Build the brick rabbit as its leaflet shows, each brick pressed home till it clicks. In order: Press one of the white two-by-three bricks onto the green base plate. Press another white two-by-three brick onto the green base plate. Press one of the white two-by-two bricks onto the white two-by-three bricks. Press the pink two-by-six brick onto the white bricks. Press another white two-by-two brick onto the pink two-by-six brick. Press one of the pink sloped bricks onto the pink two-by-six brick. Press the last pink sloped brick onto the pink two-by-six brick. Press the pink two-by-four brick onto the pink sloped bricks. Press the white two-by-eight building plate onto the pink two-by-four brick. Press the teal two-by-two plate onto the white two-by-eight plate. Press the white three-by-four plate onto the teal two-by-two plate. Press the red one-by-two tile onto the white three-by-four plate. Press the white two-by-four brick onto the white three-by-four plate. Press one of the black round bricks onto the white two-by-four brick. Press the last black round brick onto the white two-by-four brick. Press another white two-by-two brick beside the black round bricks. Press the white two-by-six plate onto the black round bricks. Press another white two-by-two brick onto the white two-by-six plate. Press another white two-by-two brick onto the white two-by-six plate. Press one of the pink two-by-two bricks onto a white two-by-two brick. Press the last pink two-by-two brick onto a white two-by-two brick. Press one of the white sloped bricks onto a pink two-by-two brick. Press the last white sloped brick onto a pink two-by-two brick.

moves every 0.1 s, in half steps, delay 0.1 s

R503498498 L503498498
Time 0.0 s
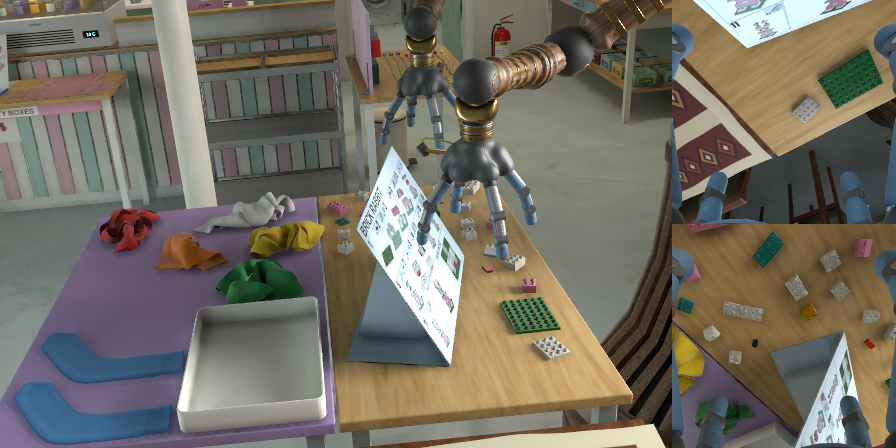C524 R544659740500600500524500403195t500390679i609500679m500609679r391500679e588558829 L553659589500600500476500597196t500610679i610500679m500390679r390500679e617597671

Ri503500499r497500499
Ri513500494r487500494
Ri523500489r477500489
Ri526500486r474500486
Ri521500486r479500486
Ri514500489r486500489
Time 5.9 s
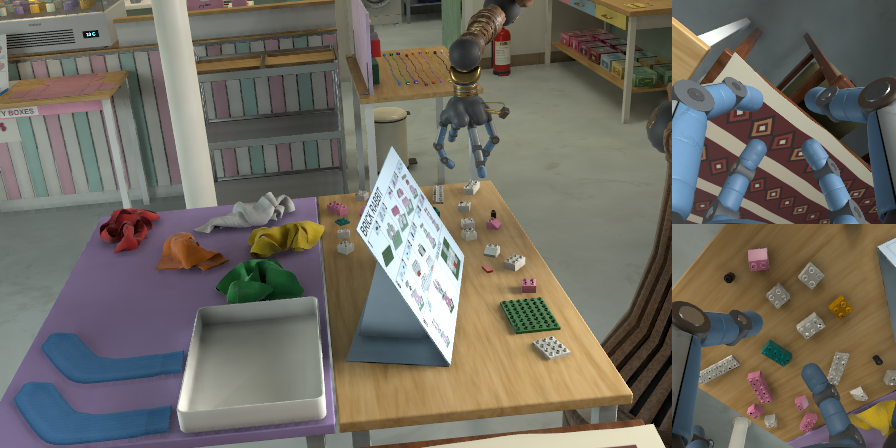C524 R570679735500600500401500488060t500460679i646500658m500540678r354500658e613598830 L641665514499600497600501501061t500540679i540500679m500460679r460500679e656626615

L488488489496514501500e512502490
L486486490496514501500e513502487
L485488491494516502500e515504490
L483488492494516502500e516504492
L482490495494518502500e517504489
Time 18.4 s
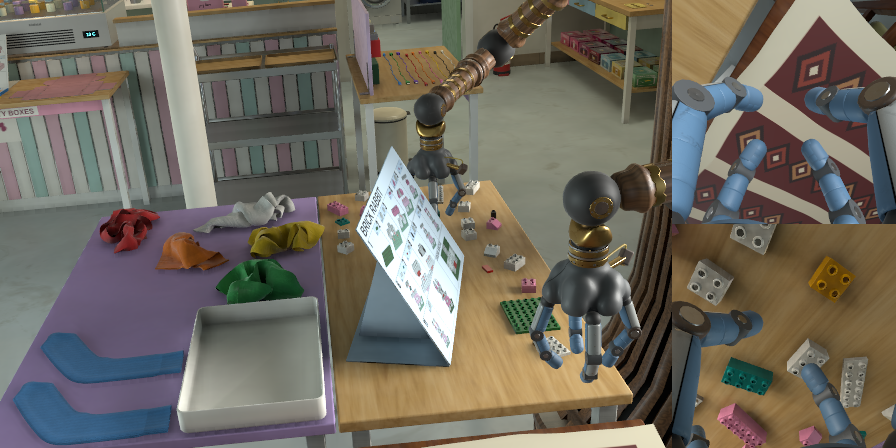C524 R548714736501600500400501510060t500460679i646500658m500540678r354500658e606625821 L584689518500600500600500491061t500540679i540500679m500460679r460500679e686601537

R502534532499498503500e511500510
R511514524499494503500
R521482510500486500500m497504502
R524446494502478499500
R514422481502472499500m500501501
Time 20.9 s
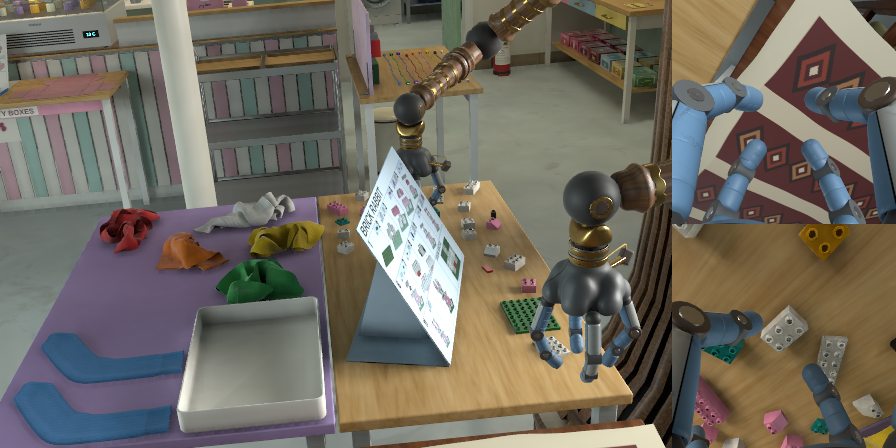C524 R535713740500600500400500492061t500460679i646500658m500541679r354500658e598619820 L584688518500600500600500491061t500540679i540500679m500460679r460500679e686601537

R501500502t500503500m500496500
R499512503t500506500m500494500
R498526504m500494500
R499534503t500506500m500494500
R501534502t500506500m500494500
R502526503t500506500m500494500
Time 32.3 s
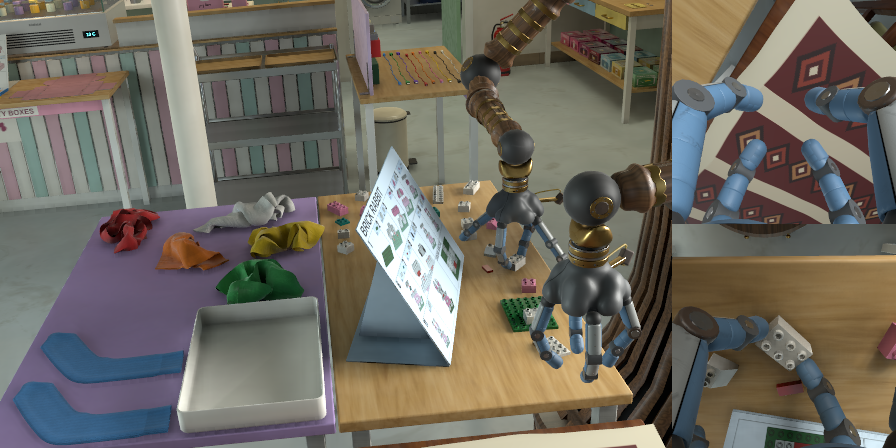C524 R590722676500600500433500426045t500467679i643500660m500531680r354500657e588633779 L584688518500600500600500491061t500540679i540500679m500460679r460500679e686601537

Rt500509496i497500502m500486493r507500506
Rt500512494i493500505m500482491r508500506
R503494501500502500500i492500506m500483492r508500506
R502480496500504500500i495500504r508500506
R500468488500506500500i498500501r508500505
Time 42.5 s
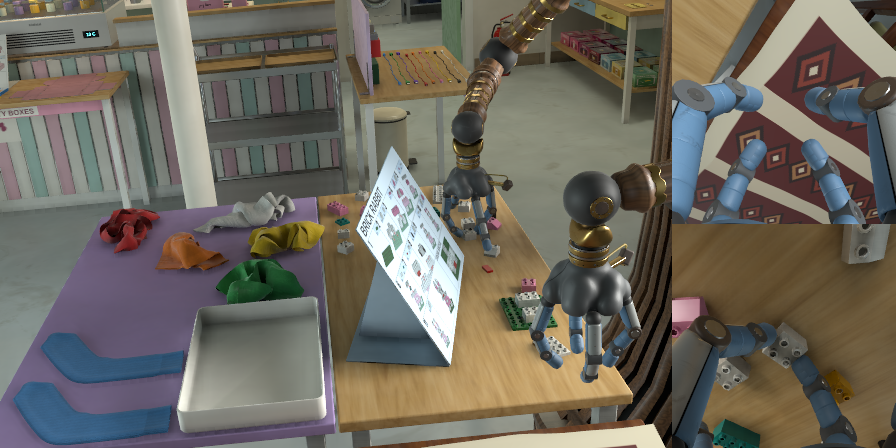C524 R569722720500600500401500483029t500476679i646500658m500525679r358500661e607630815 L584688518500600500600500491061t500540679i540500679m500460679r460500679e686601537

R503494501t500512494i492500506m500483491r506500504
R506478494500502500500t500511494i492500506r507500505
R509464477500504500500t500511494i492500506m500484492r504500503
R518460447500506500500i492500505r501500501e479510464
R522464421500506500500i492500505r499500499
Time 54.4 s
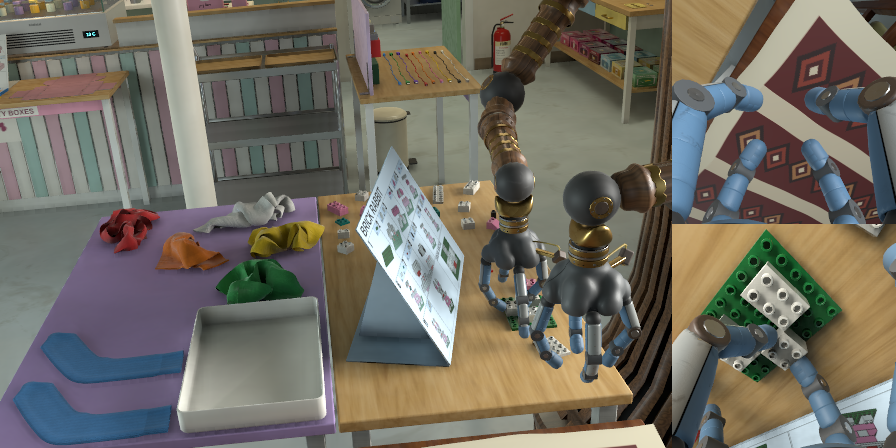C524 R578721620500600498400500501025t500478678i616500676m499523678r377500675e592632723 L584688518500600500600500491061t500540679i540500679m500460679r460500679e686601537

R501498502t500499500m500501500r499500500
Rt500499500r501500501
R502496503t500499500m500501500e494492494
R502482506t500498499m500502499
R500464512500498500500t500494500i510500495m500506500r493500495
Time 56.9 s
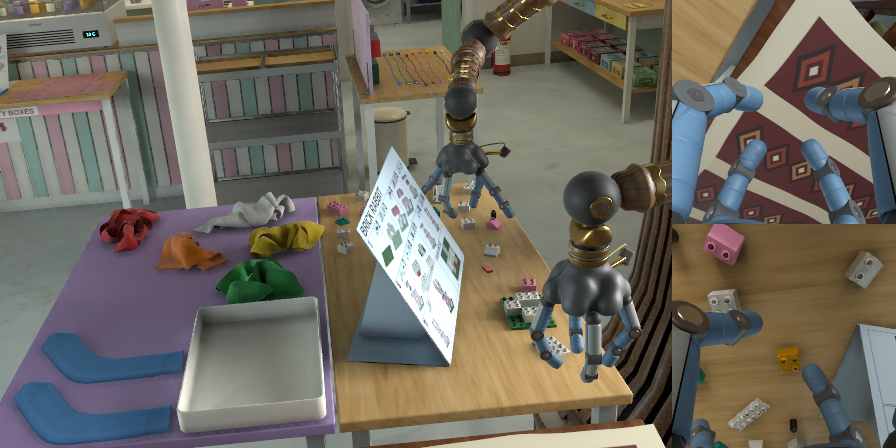C524 R565705722501600499429500430061t500459679i646500658m500540679r360500663e595615820 L584688518500600500600500491061t500540679i540500679m500460679r460500679e686601537

R459504601503478501500r497500497e512446554
R456504601502478499500e507444548
R452504598500478500500r495500496e510448544
R449504598500478500500r494500495
R448506596500480500500r495500496
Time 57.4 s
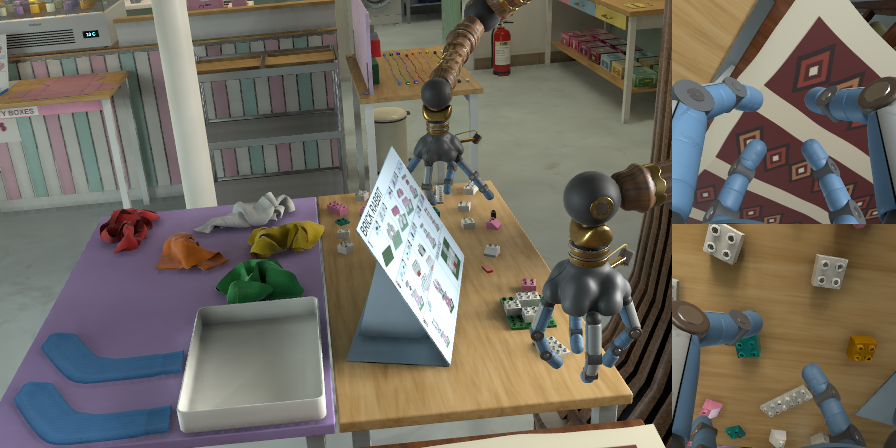C524 R552707750501600499446500416061t500459679i646500658m500540679r363500665e599601836 L584689518500600500600500491061t500540679i540500679m500460679r460500679e686601537

R448508596501480502500r495500496
R448510592501478502500r495500496
R447512587500480500500r495500496e498472511
R454514573500484500500e493480504
R465514556501488502500
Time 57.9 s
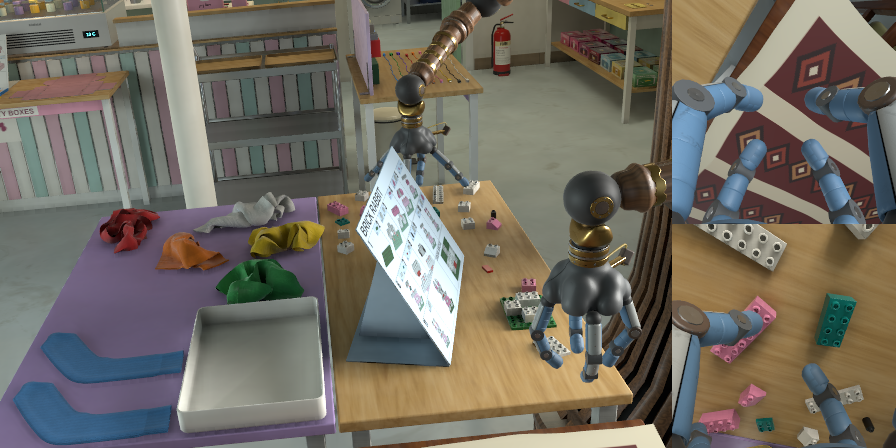C524 R537709775501600500464500407061t500459679i646500658m500540679r356500659e601592842 L584688518500600500600500491061t500540679i540500679m500460679r460500679e686601537

R480516535501492502500r498500498
R490512521499496503500
R498508508
hold
hold
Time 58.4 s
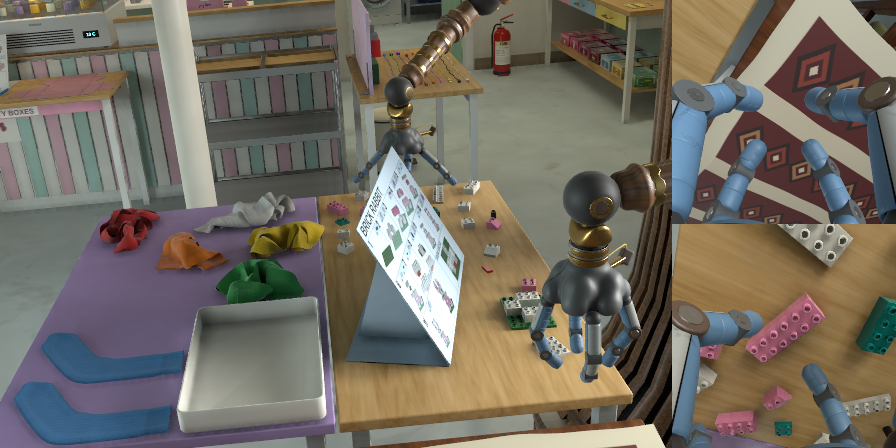C524 R531713784500600499471499404061t500459679i646500658m500540679r356500659e602591843 L584688518500600500600500491061t500540679i540500679m500460679r460500679e686601537

hold
R498504501502500499500t500505500m500496500r498500498
R497510499502498499500
R497518499t500505500m500496500
R498524501t500505500m500496500
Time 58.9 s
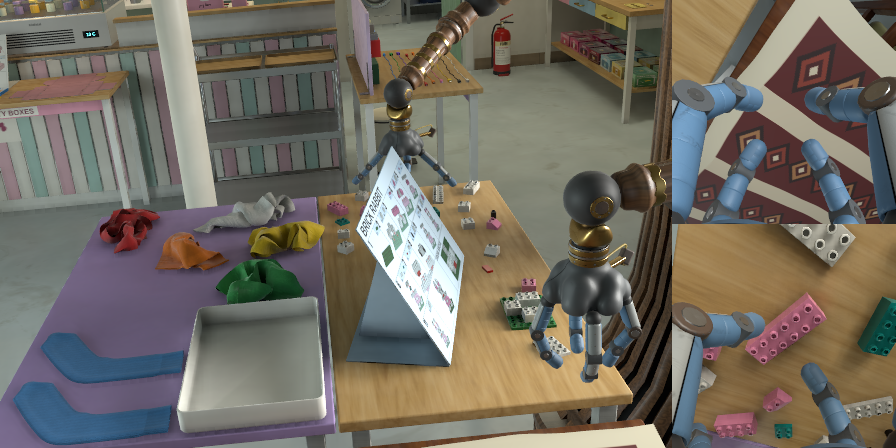C524 R531714784501600500472500404055t500463679i646500658m500538679r356500660e600592842 L584688518500600500600500491061t500540679i540500679m500460679r460500679e686601537

R499528503t500505500m500496500
R501526502t500505500m500496500
R503520501t500505500m500495500
R501512502t500505500m500495500
R501506502t500505500m500495500
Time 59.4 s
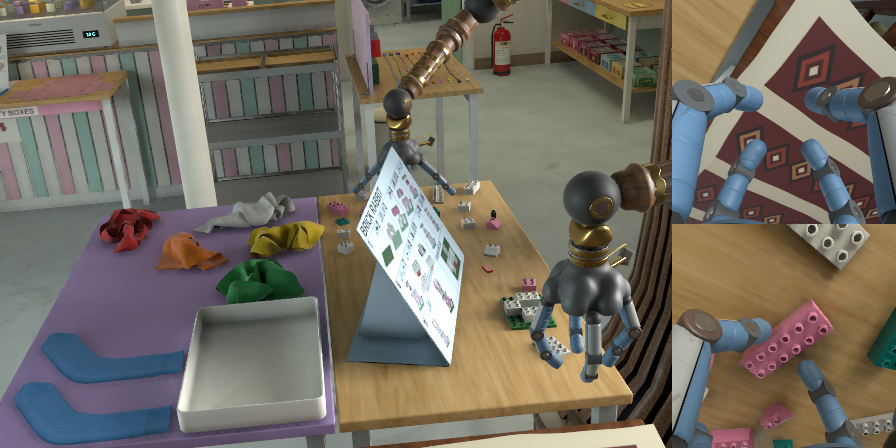C524 R531721784501600500472500404042t500471679i646500658m500532679r357500660e600596839 L584688518500600500600500491061t500540679i540500679m500460679r460500679e686601537

Rt500505500m500495500
Rt500505500m500495500
Rt500505500m500495500
Rt500501500m500499500
Rt500504497i498500502m500493496r499500499
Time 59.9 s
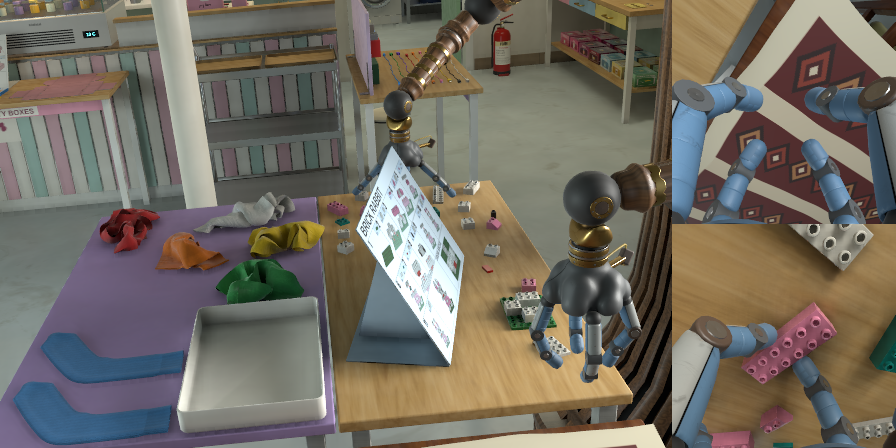C524 R530722784501600500472500404029t500478679i646500658m500526679r357500660e600597839 L584688518500600500600500491061t500540679i540500679m500460679r460500679e686601537

R502496499t500509495i493500506m500486493r502500502
R506484494t500512493i492500506m500482490r506500505
R512470485501504502500i492500506m500483491r508500507e497482507
R527462461501510502500i492500506r509500506e496484505
R543462434500514500500i492500505r507500505e497496499
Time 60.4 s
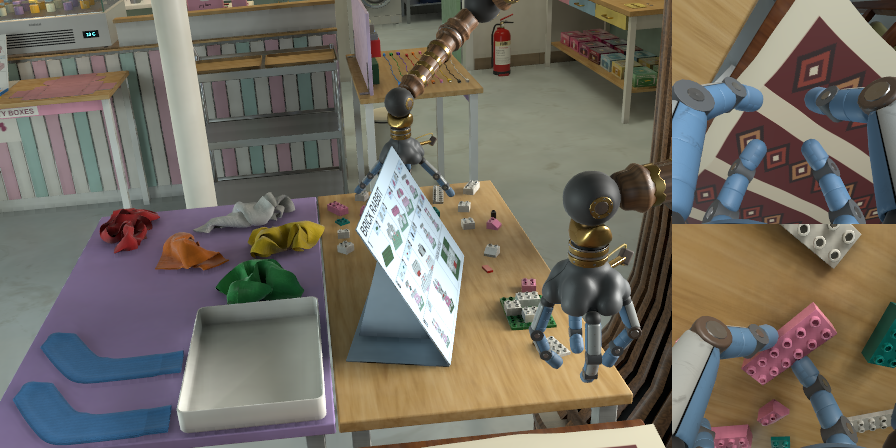C524 R531719782500600501470501404026t500479678i638500664m500524678r363500665e600595840 L584688518500600500600500491061t500540679i540500679m500460679r460500679e686601537

R552470418499518498500i492500505r507500505e496512491
R555478412499520498500i492500505r508500505e492520484
R555484409500520500500i492500505r504500503
R552486408500518500500i492500505
R552490408497520499500i491500504r501500500
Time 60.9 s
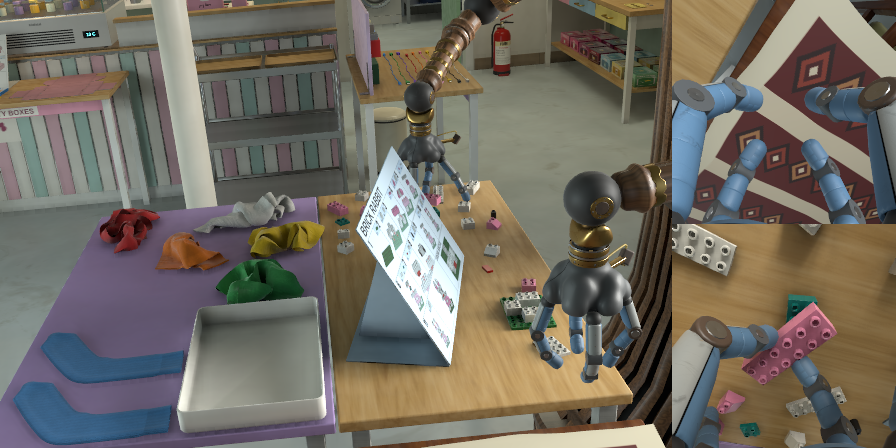C524 R545711760500600501454501411026t500479678i626500672m500524678r374500673e599598838 L584689518500600500600500491061t500540679i540500679m500460679r460500679e686601537

R551492407497520499500i493500504r498500499
R550492405500520500500e480542451
R549492406500520500500e477542446
R545494404499520498500e481548441
R544496402499522498500e483552434
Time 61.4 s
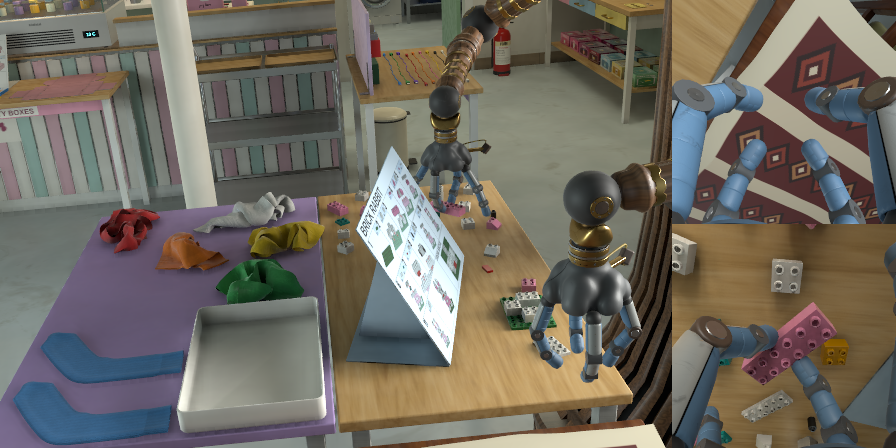C524 R558709733500600501438500422026t500479678i617500677m500524678r373500673e595610826 L584688518500600500600500491061t500540679i540500679m500460679r460500679e686601537

R544498402498522501500e486552428
R539498403498520501500e489552424
R538500401498520501500e489550417
R534502399498522501500e490548411
R530504399498522501500
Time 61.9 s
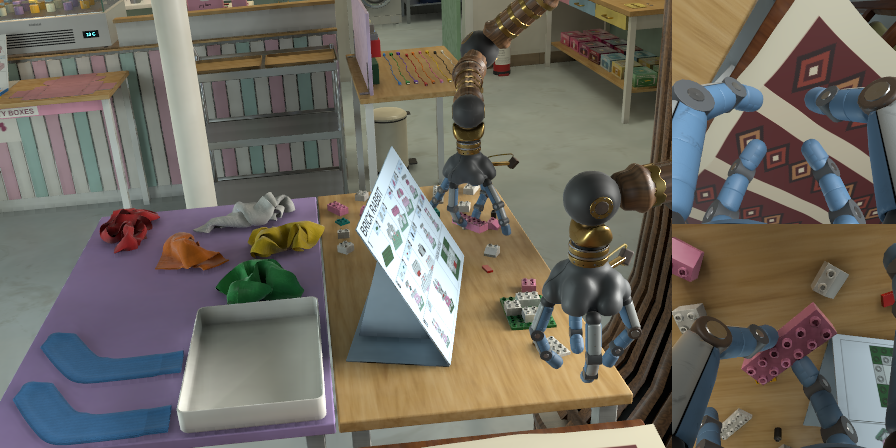C524 R569708705500600500423500436026t500479678i617500677m500524678r373500672e592624806 L584688518500600500600500491061t500540679i540500679m500460679r460500679e686601537

R530504399500522500500
R527504399498520501500
R526506397498520501500e497530400
R522504398499522503500e495522398
R520502396499522503500e500518397
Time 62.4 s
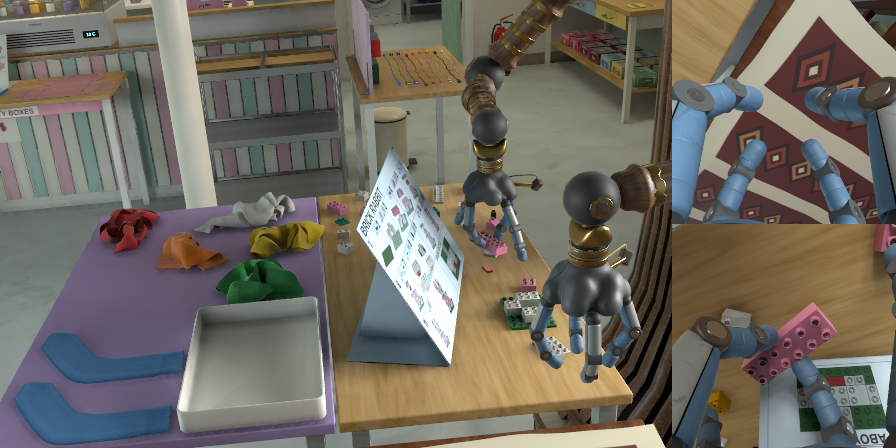C524 R576710676501600501411501454026t500479678i617500677m500524678r373500672e591636779 L584689518500600500600500491061t500540679i540500679m500460679r460500679e686601537

R520502396497520502500e500512397
R520500396497520502500e498504398
R518496395497522502500e498496398
R518494395497522502500e498488398
R517494398497520502500e499482400
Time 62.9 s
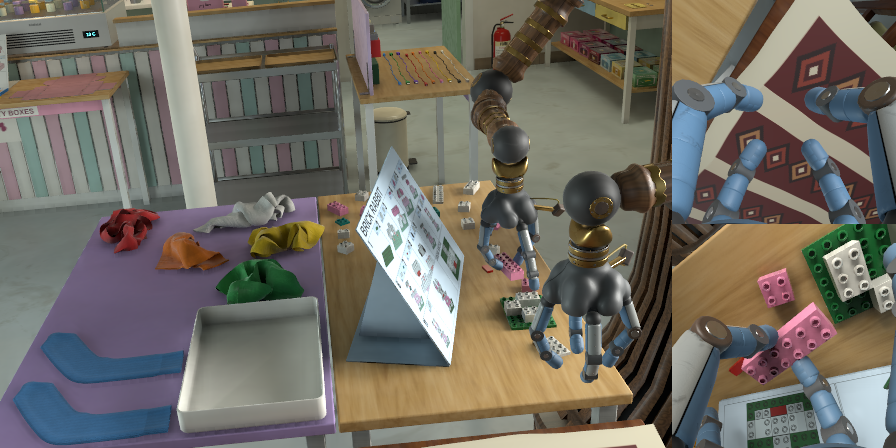C524 R582711647500600501403501474026t500479678i617500677m500524678r373500672e590638750 L584688518500600500600500491061t500540679i540500679m500460679r460500679e686601537

R516496404497518502500e501480403
R513500417497516502500e504480418
R509506437497512502500e506484436
R504510462496508501500e507490460
R499512484e504496481
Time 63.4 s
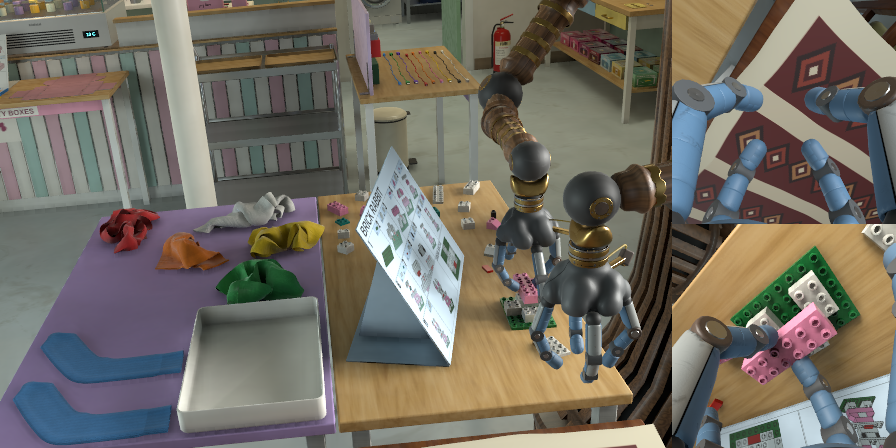C524 R586712622500600502400500491026t500479678i617500677m500524678r373500672e591633726 L584689518500600500600500491061t500540679i540500679m500460679r460500679e686601537

R498506497497500502500
hold
hold
R501498502
hold
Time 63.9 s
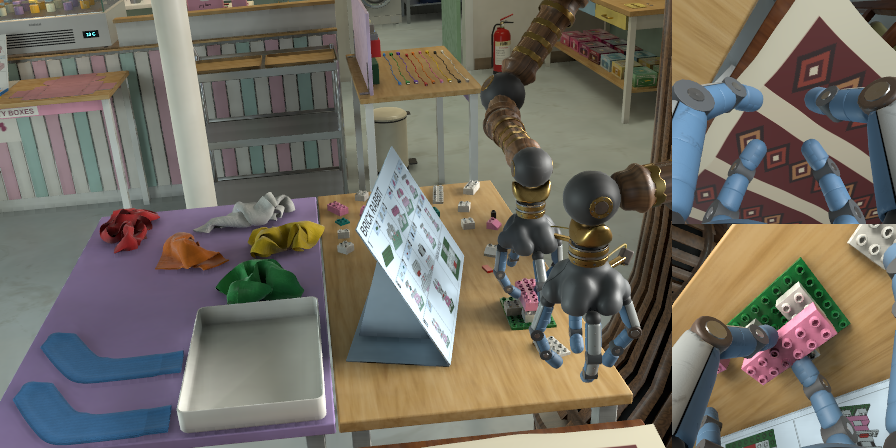C524 R586713620500600500400500493026t500479678i617500677m500524678r373500672e592633724 L584688518500600500600500491061t500540679i540500679m500460679r460500679e686601537

R502502503498502501500
R503504505497504499500
R503506505
R501506502500502500500
R503504501
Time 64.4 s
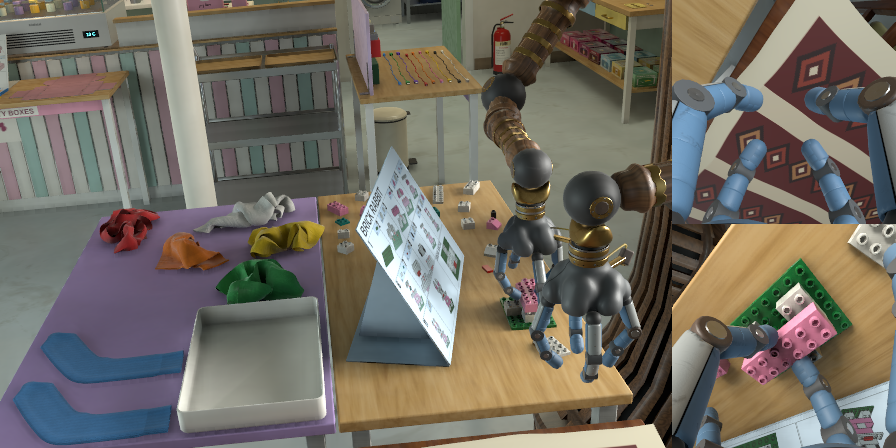C524 R586715620500600499400500494026t500479678i617500677m500524678r373500672e593634725 L584688518500600500600500491061t500540679i540500679m500460679r460500679e686601537

hold
R505500504
R503500505
hold
R501502502
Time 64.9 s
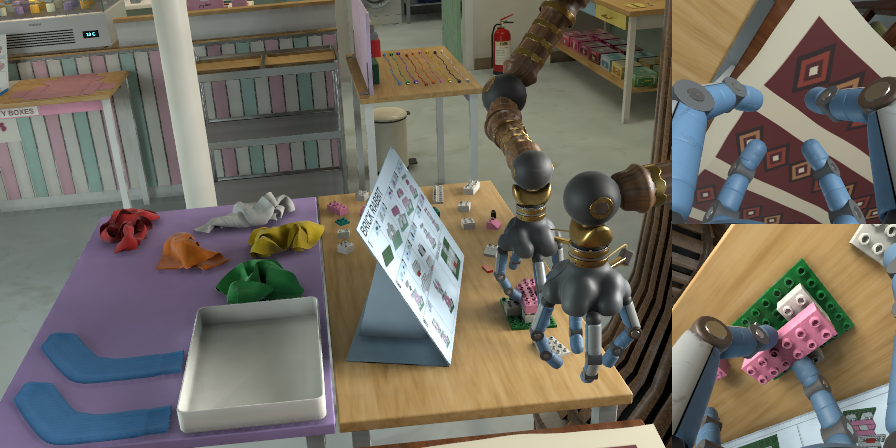C524 R586715620500600499400500495026t500479678i617500677m500524678r373500672e593634725 L584688518500600500600500491061t500540679i540500679m500460679r460500679e686601537

hold
R501502502
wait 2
R501508502t500519489i502500498m499473484r497500498
R501514502t500528482m499460472
R501518502t500529480i501500499m499459470
R501522502i499500500r499500499
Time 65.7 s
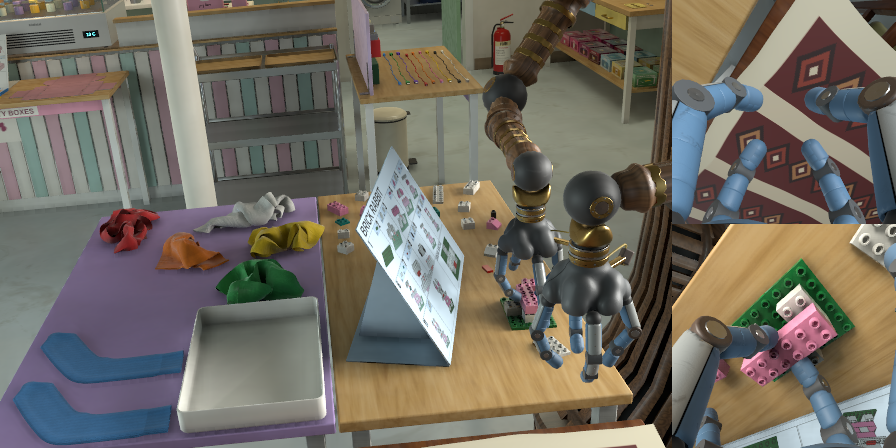C524 R586716620500600499400500495025t500479678i617500677m500524677r372500672e593634724 L584688518500600500600500491061t500540679i540500679m500460679r460500679e686601537

R499524503i498500501m500459470
R499524503t500529481
hold
hold
R501510502
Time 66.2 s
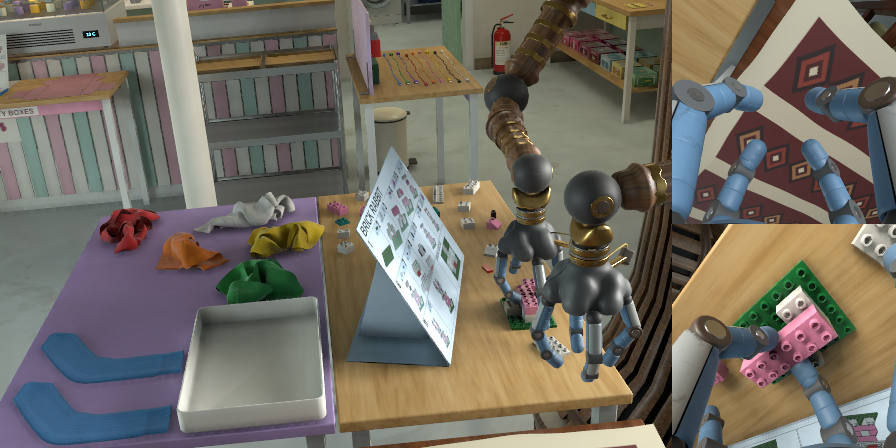C524 R586717620500600499400500495024t500480677i616500677m499523676r375500674e594634724 L585688519500600500600500491061t500540679i540500679m500460679r460500679e686601537

R502498503
R502498503
R501498502
hold
R502498503
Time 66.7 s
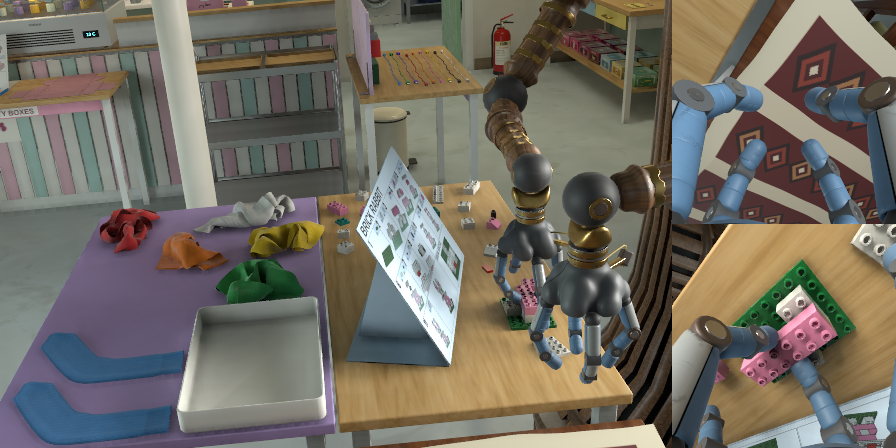C524 R586717620500600500400500495024t500480677i616500677m500523677r376500674e594635724 L584689518500600500600500491061t500540679i540500679m500460679r460500679e686601537

Rt500523486m500467479r497500498
R501498502t500508496m500488494r499500499
R500498500t500499500m500501500r499500500
Rt500499500
R501498502t500499499m500501499
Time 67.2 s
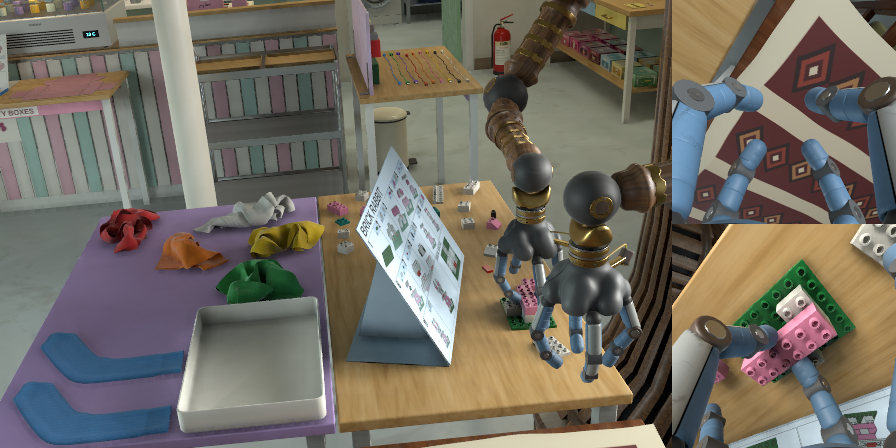C524 R586717620500600500400500495027t500478678i616500677m500525678r378500675e594635724 L584688518500600500600500491061t500540679i540500679m500460679r460500679e686601537

R501486509500498500500t500498499m500501499
R500472519500496500500t500493500i509500496m500506500r494500496e487494516
R497470547500488500500t500485501i519500490m500513501r487500491e483502544
R495476580500480500500t500485501i520500488m500513501r487500491e489512571
R494488597500476500500t500490501i516500489m500509501r488500491e495518587
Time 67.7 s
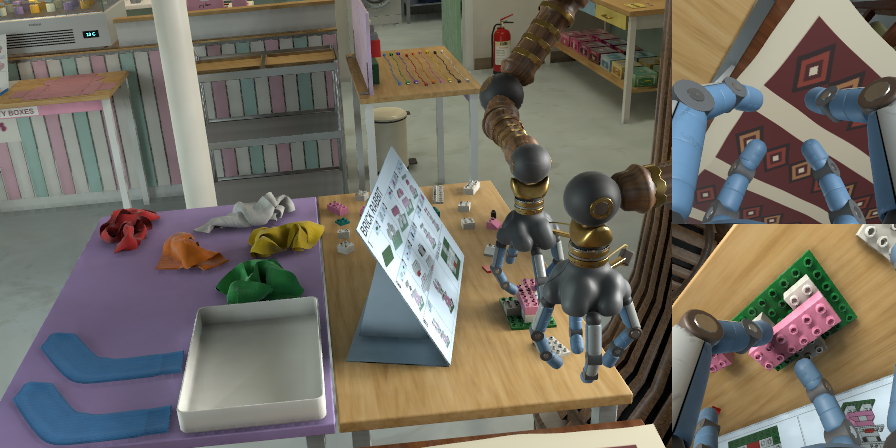C524 R585712625499600499400499490042t500469678i625500673m500531678r370500670e592635730 L584689518500600500600500491061t500540679i540500679m500460679r460500679e686601537

R494496604502476499500i512500490r490500492e498516592
R493502607502474499500i509500493r493500494e501512593
R492504608503474501500r495500496e501504593
R492504608503474501500i503500498e500498591
R491504606503474498500e498492592
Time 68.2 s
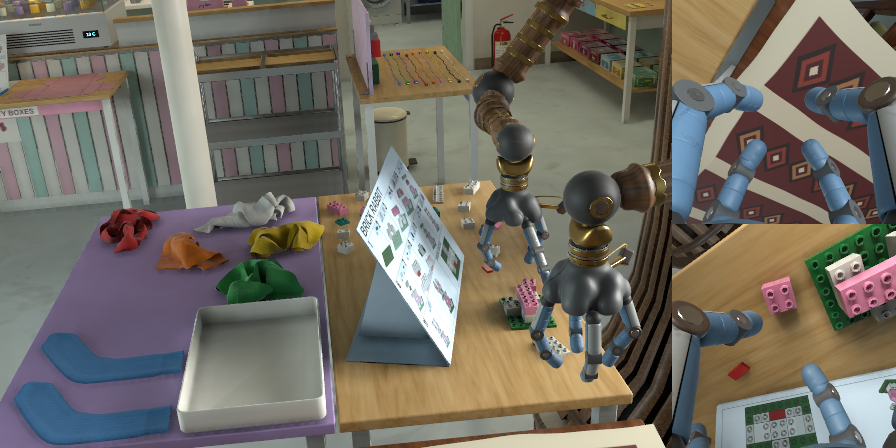C524 R583711652499600498406499467061t500460679i645500658m500540678r355500659e592640758 L584688518500600500600500491061t500540679i540500679m500460679r460500679e686601537

R491502606503474498500e495484591
R492502608503474498500r498500498e495478591
R490502609503476501500e495470591
R490502609503476501500e495464591
R491502606502474499500r497500497e497458590
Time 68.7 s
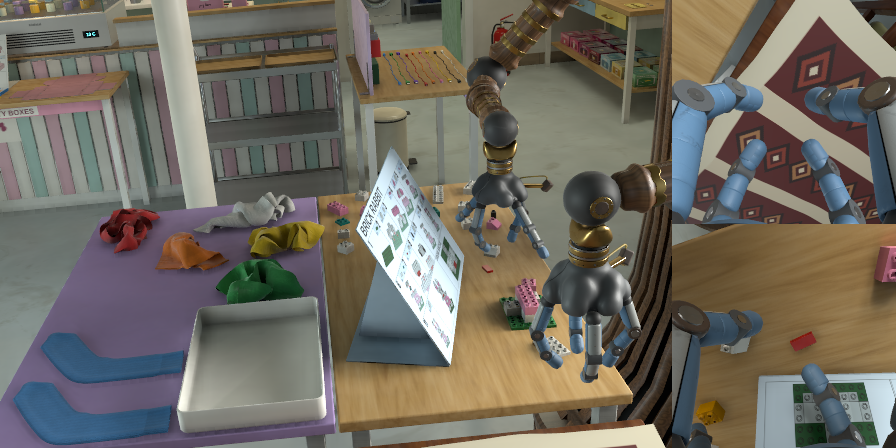C524 R581711681499600498417498445061t500459679i646500658m500540678r356500660e593635786 L584688518500600500600500491061t500540679i540500679m500460679r460500679e686601537

R491504606503474498500e497454588
R489504608503474498500e501450585
R489502608502474499500e505446585
R491500606502476499500e509442583
R492500608502476499500e511438579
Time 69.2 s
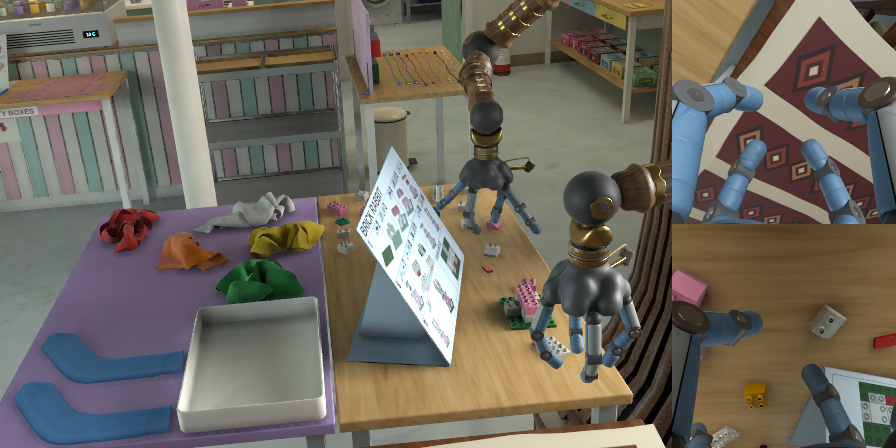C524 R578712710499600499433499425061t500460679i646500658m500540678r356500660e594622812 L584688518500600500600500491061t500540679i540500679m500460679r460500679e686601537

R491500606502474499500e513436575
R492498605500474500500e515434571
R492496605500476500500
R490496605502476499500
R492496601502476499500
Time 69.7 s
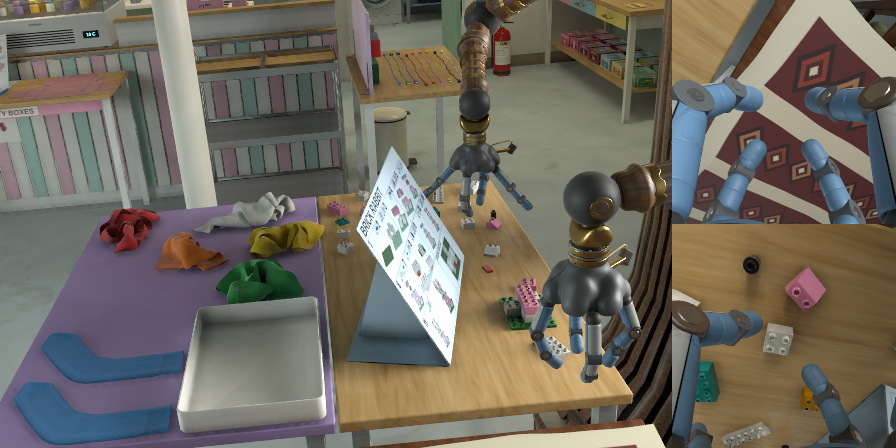C524 R575712740499600499454499411061t500460679i646500658m500540678r356500660e599603834 L584689518500600500600500491061t500540679i540500679m500460679r460500679e686601537

R493498595500478500500
R494502583500480500500
R497506564500484500500
R497510540500492500500
R498512523502496499500
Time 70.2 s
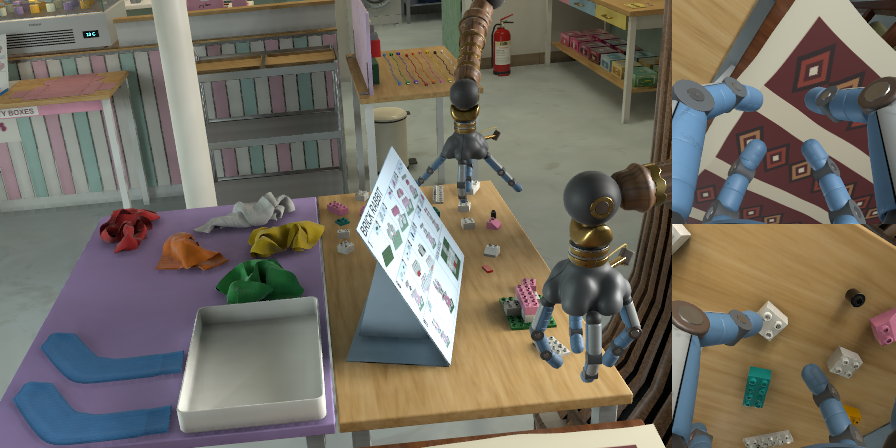C524 R573712763499600499473499404061t500460679i646500658m500540678r356500660e606588847 L584688518500600500600500491061t500540679i540500679m500460679r460500679e686601537

hold
hold
R503500501
hold
hold
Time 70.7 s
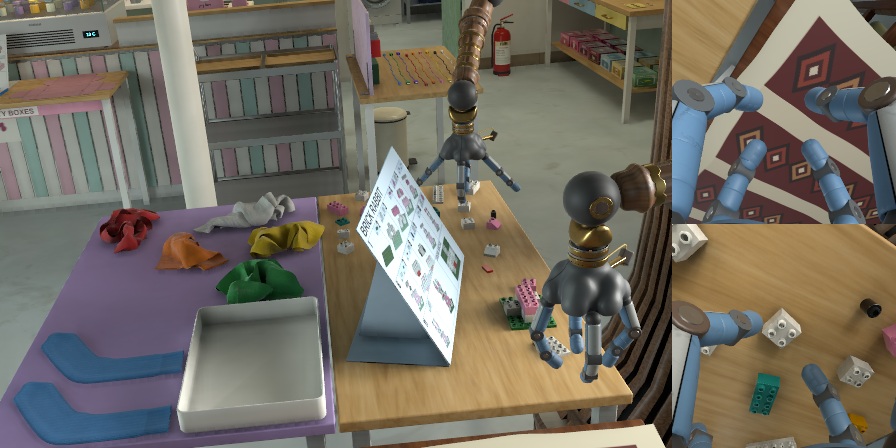C524 R573714766500600500474500403061t500460679i646500658m500540678r356500660e606587847 L584689518500600500600500491061t500540679i540500679m500460679r460500679e686601537

hold
R501512504t500505500m500496500r498500498
R500526507500502500500
R501532504t500505500m500496500
R501532504t500505500m500496500r497500497
R501524502t500505500m500496500
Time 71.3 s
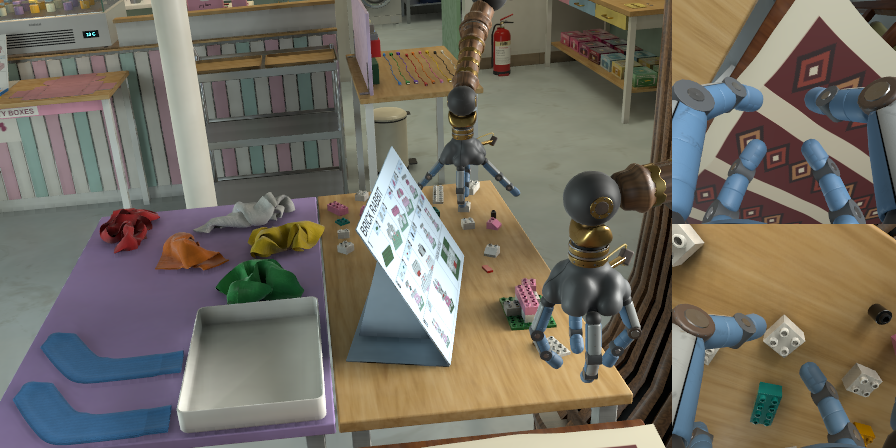C524 R573719766500600500474500404053t500464679i646500658m500537678r357500661e606590846 L584688518500600500600500491061t500540679i540500679m500460679r460500679e686601537

R503514501t500505500m500496500
R502508503t500505500m500496500
Rt500505500m500496500
Rt500505500m500496500
Rt500505500m500496500
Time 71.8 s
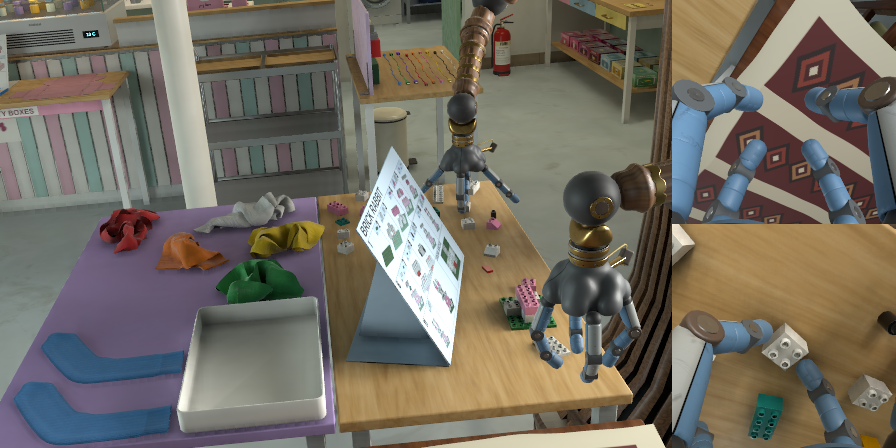C524 R573723767500600500474500404039t500472679i646500658m500531679r358500661e606593845 L584688518500600500600500491061t500540679i540500679m500460679r460500679e686601537

Rt500505500m500496500
Rt500505500m500496500
Rt500505500m500495500
Rt500502498m500497498
Rt500506496i497500502m500490495r499500499
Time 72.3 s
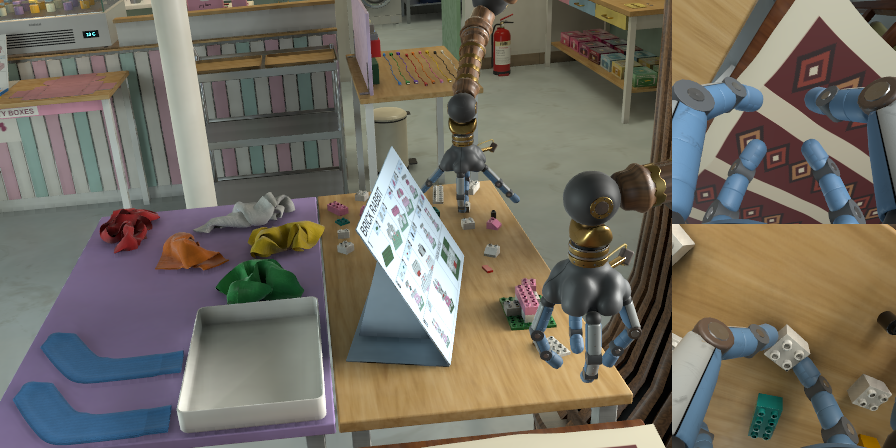C524 R573723767500600500474500404028t500479680i646500658m500527680r358500661e606593845 L584688518500600500600500491061t500540679i540500679m500460679r460500679e686601537

Rt500511493i493500506m500484491r503500503
R502496499t500512494i492500506m500483491r507500505
R503484493500502500500i492500506r508500506e493492500
R503470483500506500500i492500506r508500506e492492498
R507464455500512500500i492500505r508500505e488508489
R511466426500520500500i492500505e483530473
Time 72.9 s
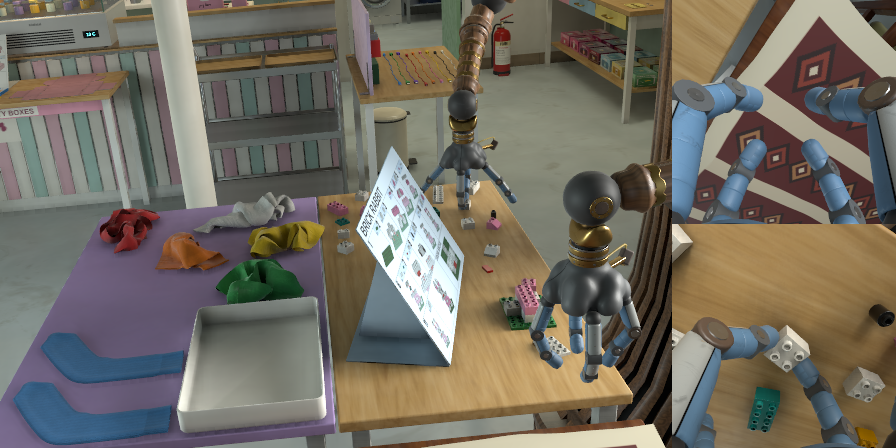C524 R573720765500600500471500404026t500480678i635500666m500525678r367500668e606592845 L584688518500600500600500491061t500540679i540500679m500460679r460500679e686601537

R514474407500524500500i492500505r503500502e478550459
R514482400500526500500i492500505r506500503e476562449
R513488396498526501500i491500505e476568437
R512492397499526503500i493500504r504500502e477568432
R512494397500526500500i495500503r504500502e477568424
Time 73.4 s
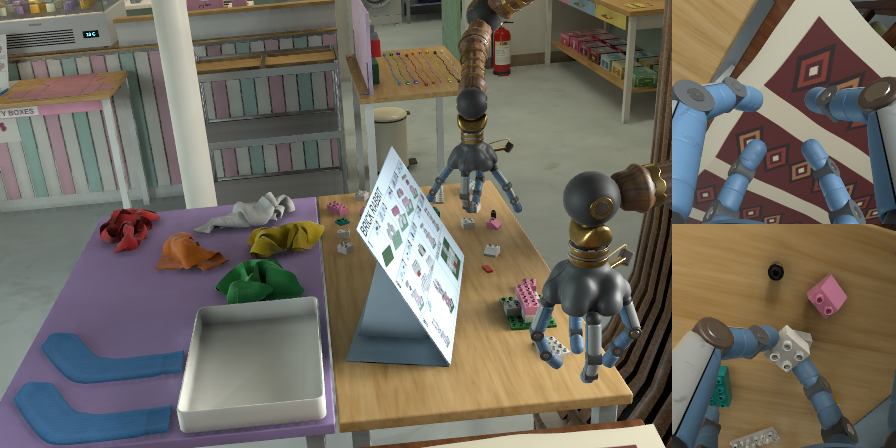C524 R576713739500600500451500413026t500480678i623500674m500525678r377500674e600605834 L584689518500600500600500491061t500540679i540500679m500460679r460500679e686601537

R512494397500526500500i496500502r504500502e479566420
R512494397498526501500e484564417
R510496398498526501500i499500500r503500501e486560413
R510496398499526503500
R512494397499526503500i499500500r502500501
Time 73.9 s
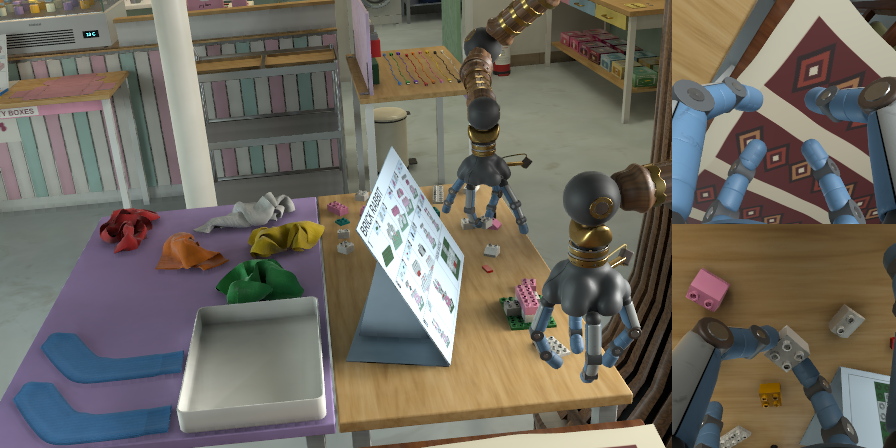C524 R578712710500600500430500429026t500480678i616500677m500525678r382500676e595623812 L584689518500600500600500491061t500540679i540500679m500460679r460500679e686601537

R510496398498526501500
R510496398498526501500
R509496396498526501500e495536398
R509496396498526501500e494528396
R510494398499524503500e498522398
